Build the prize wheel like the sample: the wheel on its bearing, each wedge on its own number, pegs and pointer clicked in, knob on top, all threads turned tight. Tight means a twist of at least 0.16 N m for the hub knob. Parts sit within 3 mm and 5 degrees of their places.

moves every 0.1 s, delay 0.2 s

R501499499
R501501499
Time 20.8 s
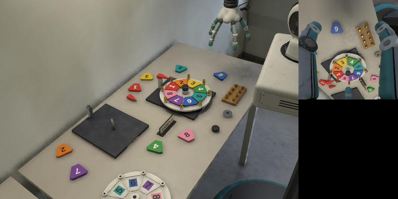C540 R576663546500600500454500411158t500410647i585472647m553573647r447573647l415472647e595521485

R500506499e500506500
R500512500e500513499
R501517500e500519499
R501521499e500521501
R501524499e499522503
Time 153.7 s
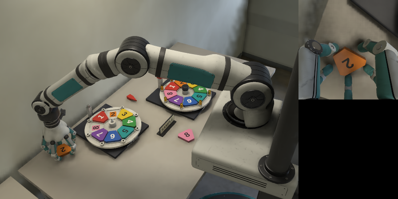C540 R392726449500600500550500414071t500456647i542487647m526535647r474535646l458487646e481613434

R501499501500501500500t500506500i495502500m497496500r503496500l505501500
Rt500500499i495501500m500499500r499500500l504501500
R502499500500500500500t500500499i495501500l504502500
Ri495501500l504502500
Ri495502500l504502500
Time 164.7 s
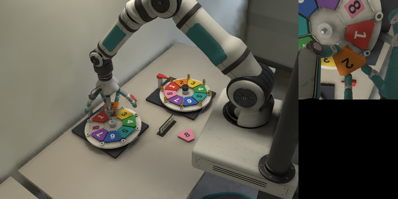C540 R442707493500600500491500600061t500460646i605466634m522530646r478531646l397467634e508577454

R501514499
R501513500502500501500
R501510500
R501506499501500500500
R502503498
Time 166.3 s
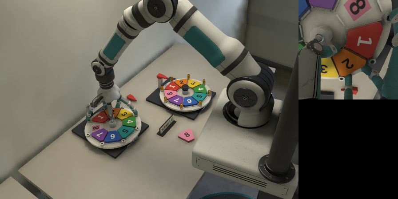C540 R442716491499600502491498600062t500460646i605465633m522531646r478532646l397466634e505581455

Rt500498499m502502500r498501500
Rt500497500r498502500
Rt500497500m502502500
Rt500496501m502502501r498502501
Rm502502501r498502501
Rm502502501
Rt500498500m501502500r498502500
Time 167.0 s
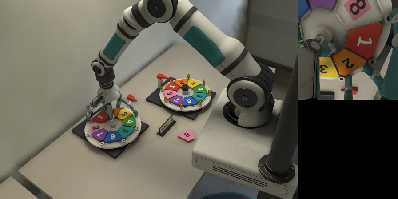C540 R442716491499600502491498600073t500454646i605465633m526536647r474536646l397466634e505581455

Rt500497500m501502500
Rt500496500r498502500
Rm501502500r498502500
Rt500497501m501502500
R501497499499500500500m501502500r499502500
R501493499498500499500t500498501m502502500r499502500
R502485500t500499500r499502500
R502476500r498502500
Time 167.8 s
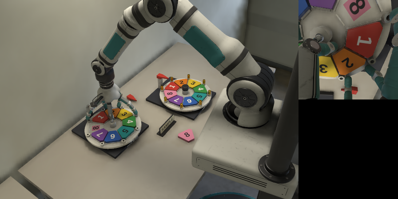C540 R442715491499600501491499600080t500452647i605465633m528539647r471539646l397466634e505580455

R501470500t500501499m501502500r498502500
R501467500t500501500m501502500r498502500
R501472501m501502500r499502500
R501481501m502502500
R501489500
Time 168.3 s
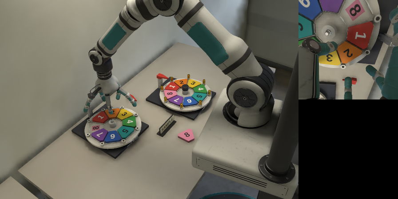C540 R442701491500600501491499600084t500452647i605465633m530541647r469542646l397466634e511573451

R501495500
hold
hold
R507494499t500503500i474509514m498497500r502497501l525508513
R516489498500499500500i471510514m497496500r503496501l528509513
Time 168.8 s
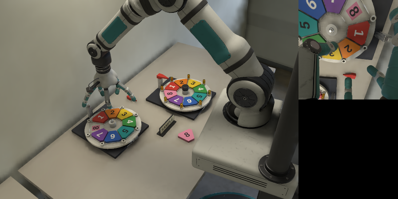C540 R442697491500600500491500600086t500453647i605465633m531543647r469543646l397466634e512572451

R533490494500495500500i472510511m497496500r503496500l528509510
R549495491499491500500i482506504m497496500r503495500l519506504
R559501489499488500500i487504501m497496500r503496500l513505501
R562506488500485500500i489503500r502497500l511504500
R562509488500484500500i489503500l510504500
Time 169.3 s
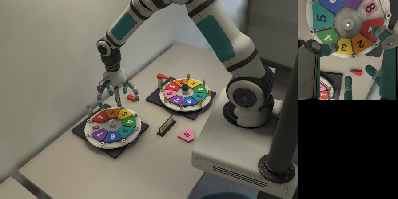C540 R458694488500600500481500598076t500456647i573476647m528538647r473538647l429476647e525562447

R560512489500485500500i490503500l510503500
R557516489500487499500i489504500l511503500
R551519490500489499500i489504500l511503500
R534519493500493499500i489504500l511504500
R517516497500497500500i489504500l511504500
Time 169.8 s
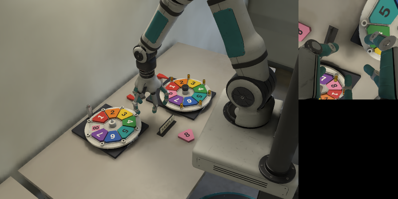C540 R491701480500600500455500589073t500456647i557481647m526536647r474536647l444482647e537555443

R506510499t500501500i493502500l502501500
Rt500508498i492502498m494492497r506492497l508502498
Rt500500499i495501500m500499500r500500499l504501500
Rt500498500i497501500m501501500r499501500
Rt500496501 B499500500
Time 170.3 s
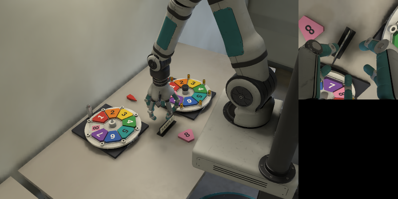C540 R497707478500600500451500587064t500460646i544486646m524532646r476532646l456486646e536556445

B491501500
B477503500
R504498499500500500500 B462506500
B452507500
B449507500
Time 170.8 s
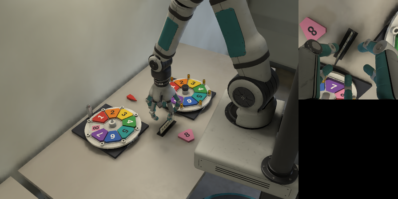C540 R502707475500600500451500587071t500456647i542486646m526535646r474535646l458486647e544556440

B455507500
R498501501 B466505500
B482503500
hold
hold
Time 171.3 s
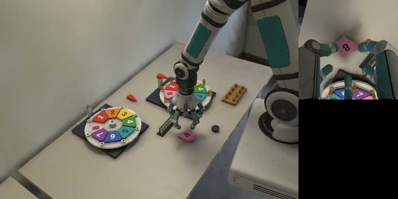C540 R523707460500600500451500587071t500456647i542486646m526535646r474535646l458486647e561556427

hold
hold
hold
hold
hold
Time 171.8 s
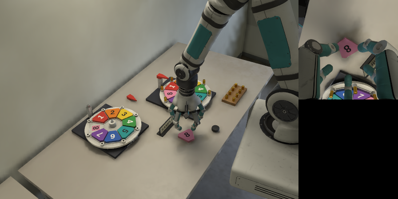C540 R522707461500600500451500587071t500456647i542486646m526535646r474535646l458486647e561556428

hold
R501504500
R501511500
R501520500
R501527500500501500500
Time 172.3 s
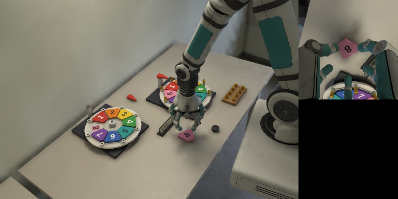C540 R522709460500600500451500587071t500456647i542486646m526535646r474535646l458486647e559557429

R501529501
R501528500
R501521500
R501513500
R501506500
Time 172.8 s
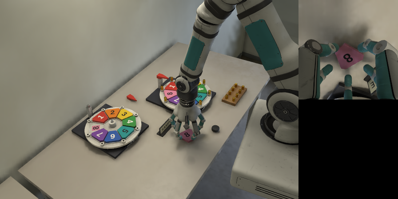C540 R522723461500600500452501588071t500456647i542486646m526535646r474535646l458486647e549566438

hold
hold
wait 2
R501500500500501500500t500504500i497501500m498498500r502498500l504501500
Rt500505500i496502500m497497500r503496500l505502500
Rt500505500i496502500m497497500l505502500
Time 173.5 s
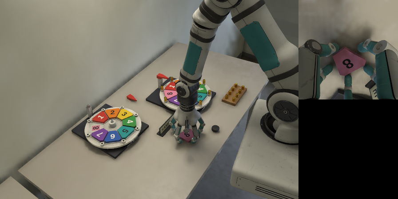C540 R522726461500600500452500588071t500456647i542486646m526535646r474535646l458486647e548567439

Rt500505500i496501500m498497500r503496500l505502500
Rt500501500i496501500m498496500r500501500l505502500
Ri496501500m501500500l505502500
Ri496501500l505502500
Ri496501500l505502500
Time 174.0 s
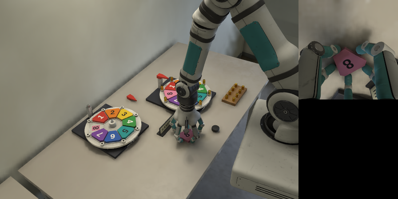C540 R522726461500600500453500588064t500460647i536488646m523532647r477533647l465489647e548567439

Ri496501500l505501500
Ri496501500l501500500
Rt500502500i499500500m499499500r500499500l502500499
Rt500506498i494502497m496494498r504494498l508502496
Rt500510497i488504495m492489496r507489496l514504494
Rt500512496i485505494m490487495r509486495l517505493
R501496500
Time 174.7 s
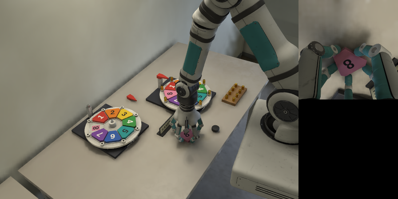C540 R522726461500600500453500588062t500462646i531490646m523532646r478532646l470491646e548567439

R501490500m492488495
R499481500m493488496r507488496
R493472499500498500500
R479464498500494500500
R464461498500488500500
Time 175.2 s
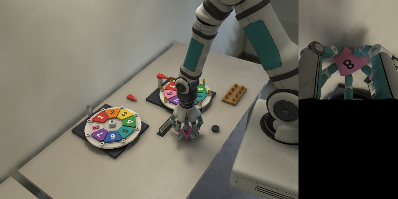C540 R521718461500600500452500587060t500463646i531490646m522531646r478532646l470491646e552563434

R452467497500480500500
R445476497500473500500m494487496
R442483497500471500500
R441488497499471500500
R440491496499470501500
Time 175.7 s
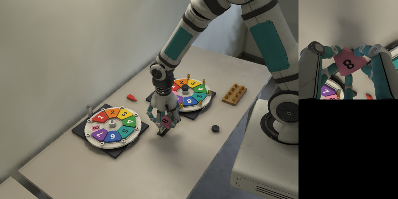C540 R494703460501600501421500561060t500463646i531490646m522531646r479532646l471491646e549561427

R441492496500470501500
R441492496500470501500r505487496l515505494
R441493497500471501500
R442496497500476501500
R447498497500482501500
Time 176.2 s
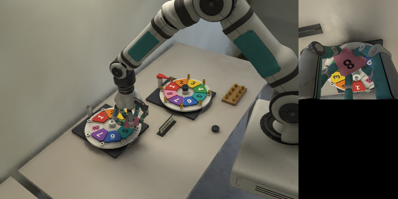C540 R460699459501600500400501509060t500463646i531490646m522531646r478532646l471491646e533573427

R463501498500489501500
R479504499
R492503500m495487495
hold
hold
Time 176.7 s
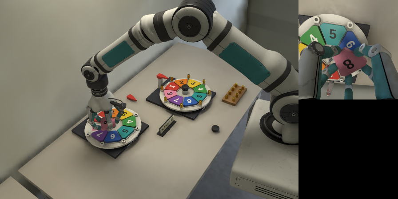C540 R442700458500600500400500490060t500462646i531490646m522531646r478532646l471491646e523584428

hold
B501500500
B507499500
R501499501 B517498500
B528496500
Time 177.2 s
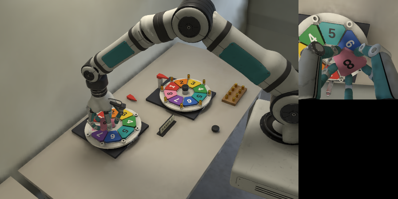C540 R441700458500600500400500491060t500462646i531490646m523531646r478532646l471491646e522583428

B535495501
B537495501
B533496500
B524497500
B512499500
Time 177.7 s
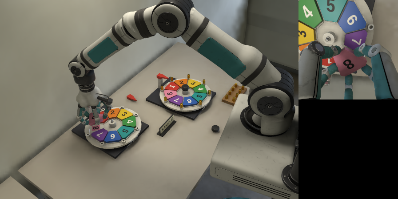C540 R425700469500600500400500491060t500462646i531490646m523531646r478532646l471491646e507584438

Rm496486496r504486496l515504494
hold
hold
hold
hold
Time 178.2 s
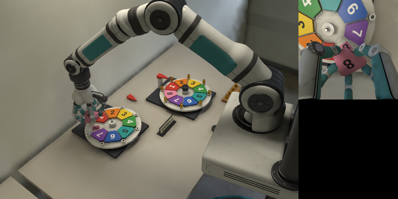C540 R424700470500600500400500491060t500462647i531489646m523531646r478531646l471490646e505583440

hold
hold
R502500500
R501504501
R501509501
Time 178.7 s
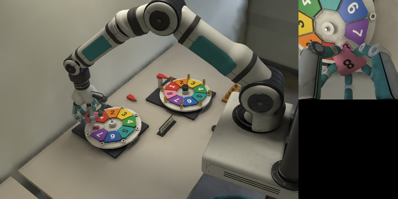C540 R424700470500600500400500491060t500462647i531489646m523531646r478531646l471490646e505583440

R502515501
R502517501
R501510501
hold
hold
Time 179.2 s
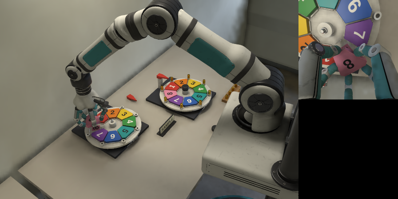C540 R423707471500600500400500491060t500462647i531489646m523531646r478531646l471490646e503587441

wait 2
Rt500512496i504499501m497491498r502492498l496499501
Ri506498502l494498502
Ri506498502l494498502
Ri507498502m497491497l493498502
Ri507498502l493498502
Ri507498501l493498501
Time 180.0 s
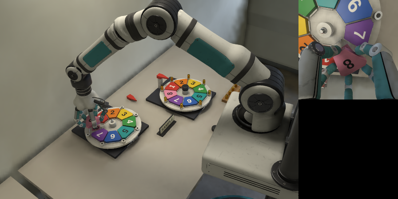C540 R423707471500600500400500491060t500462647i536488648m523531646r478532646l465489648e503587441

Ri507498501r503491497l493498501
Ri507498501l493498501
Ri507498501l493498501
Ri507498501l493498501
Ri507497500l493497500
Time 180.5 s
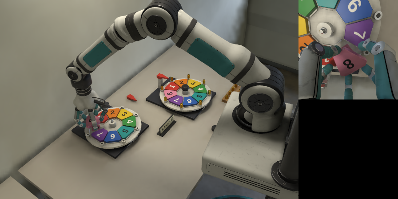C540 R423707471500600500400500491060t500462647i546485650m523531646r478532646l455485650e503587441

hold
Ri503499499l497499499
Ri507498500l493498500
Ri507498500l493498500
Ri507498500l493498500
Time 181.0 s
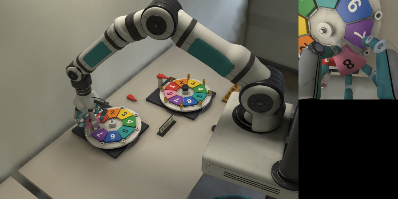C540 R423707471500600500400500491060t500462647i554482650m523531646r478532646l448483650e503587441

Ri507498499l493498499
Ri507498499l493498499
Ri507498499l493498499
Ri507498499l493498499
Ri507498499l493498499
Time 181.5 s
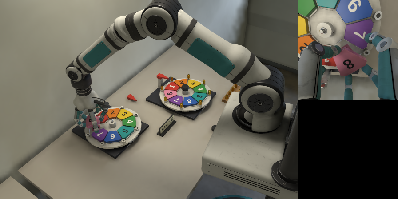C540 R423707471500600500400500491060t500462647i565479649m523531646r478532646l437479650e503587441

Ri507498499l493498499
hold
hold
Rt500507497i503499499m498495498r502495498l497499499
Ri503499499l497499499
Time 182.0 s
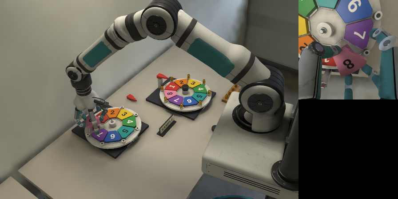C540 R423707471500600500400500491061t500462646i575476648m523531646r478532646l427476648e503587441

Ri503499499l497499499
Rt500508498i503499499m498495499r502495499l497499499
Ri503499499l497499499
Rt500505499i503499499m499497499r501497499l497499499
Ri500500501l500500501
Ri503499499l497499499
Ri503499499l497499499
hold
Rt500504499i503499499m499498499r501498499l497499499
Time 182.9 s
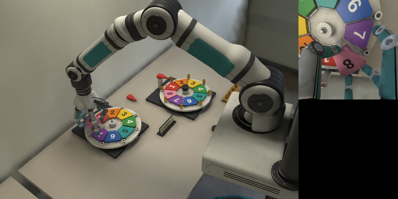C540 R423707471500600500400500491062t500461647i580474646m523531646r478532646l421475647e503587441

Ri503499499l497499499
Ri503499499l497499499
Ri503499499l497499499
Ri503499499l497499499
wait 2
Ri503499499l497499499
hold
Ri503499499l497499499
Ri503499499l497499499
Ri503499499l497499499
Ri503499499l497499499
Ri503499499l497499499
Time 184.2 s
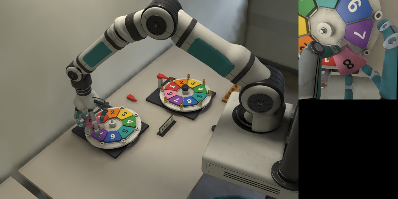C540 R423707471500600500400500491062t500461647i591470643m523532646r478532645l410471643e503587441

Ri503499498
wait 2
Ri503499498l497499498
hold
Ri503499498
Ri503499498l497499498
hold
Ri503499498l497499498
Ri503499498l497499498
hold
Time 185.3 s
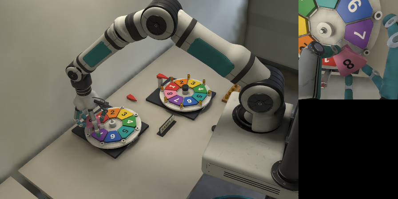C540 R423707471500600500400500491062t500461647i599468638m523532646r478532645l403469639e503587441

hold
Ri503499498l497499498
hold
Ri503499498l497499498
Ri503499498l497499498
hold
Ri503499498l497499498
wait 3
R503506501499501501500
R504512502499501503500
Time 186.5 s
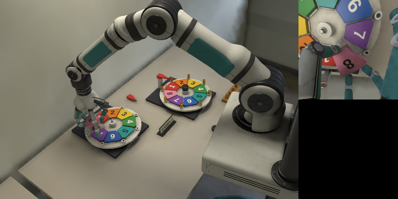C540 R423707471500600500400500491062t500461647i606466633m523532646r478532645l396467635e503587441

R503514502
R502512501500500502500
R502510500
R502507501500500501500
R503503501
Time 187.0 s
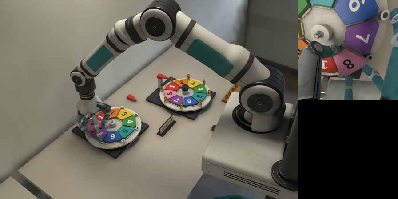C540 R424714471496600499400496491062t500461647i606466633m523532646r478532645l396466635e502589442

R505501501
R506500501
R505499501
R503500500500500498500
R501500500500500496500
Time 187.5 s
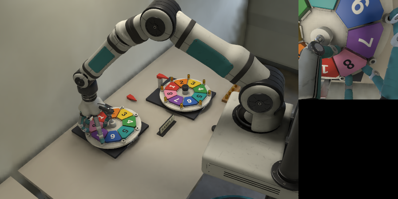C540 R426716471496600500400496491062t500462647i606466633m523532646r478533645l396466635e502588443

R501500500
R502500500500500499500i502499498l498499498
hold
hold
R502499501t500498499m501502500r499502500
hold
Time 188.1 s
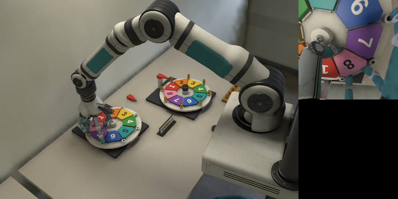C540 R426716471499600499400499492062t500462647i607465632m523532646r478533645l396466634e501590442

Rm502502501r498502501l499500500
Rt500496501m502502501r498502501
R501500500t500496501m503501501r497501501l499500500
Rt500496501m502501500l498499499
Rt500497500r498501500
Rt500497500l498499498
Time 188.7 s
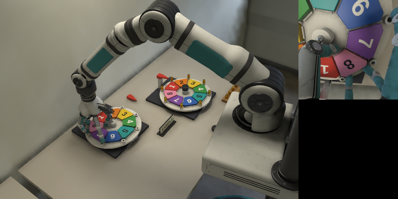C540 R426716471500600499400500492070t500457646i607465632m526535646r476535646l394466633e501590443

Rt500497500m500501499r500501499l498499498
Rt500496501r500502500
Rt500496501m501502500l499500500
Rt500495500r499502500
R502498501t500496500m501502500l499500499
R502494501m501502500l498499498
R502488500501500500500t500496501r499502500
R502480500m501502500r499502500l499500500
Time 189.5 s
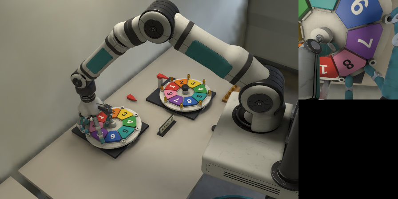C540 R426716471500600499400500492076t500455646i607465632m527538646r474538646l391465631e501590442

R501476500t500499500m501502500r498502500l499500499
R500479501t500501499m502502500r497502500l499500499
R501485501t500502500m502502501l498500499
Rt500501500m502502500r497502500l499500499
R501497500m502502500r498501500l499500499
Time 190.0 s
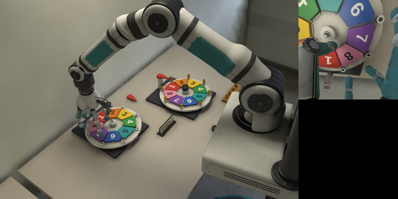C540 R426706471500600500400500491082t500452646i607465632m529540646r472541645l390464631e505585441

hold
hold
R507493502t500502500i478508513m499499501r500499501l522507515
R515488505t500505500i472509514m497496501r502496501l530509516
R531487511t500509500i472509512m495493501r505493501l530510514
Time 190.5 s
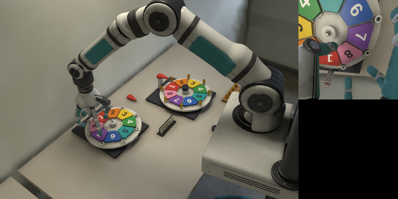C540 R426705471500600500400500491085t500453647i606465633m531542646r470542645l390465630e505583441

R547489516t500511500i480506505m494491500r506491501l521507506
R556493519500499500500t500511500i486505502m493490500r507491500l514505502
R559497520t500511500i488504501m493490500r507491500l512504501
R560500520500499499500t500511500i489504500m493490500r507490500l511503500
R560501520500498499500t500511500i489504500m493490500r507490500l510503500
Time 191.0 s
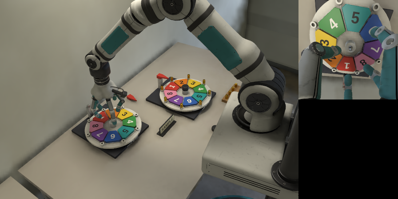C540 R448700478499600500400499491059t500467647i571477647m523532647r477532647l427477647e520570443

R560501520t500506500i490503500m493490500r507490500l510503500
R560501519500499500500t500506500i490503500m493490500r507490500l510503500
R560501519i489503500m496495500r504495500l511503500
R560501520500499499500i489504500m496495500r503496500l511503500
R560502520500498499500i489504500m498498499r502498499l511504500
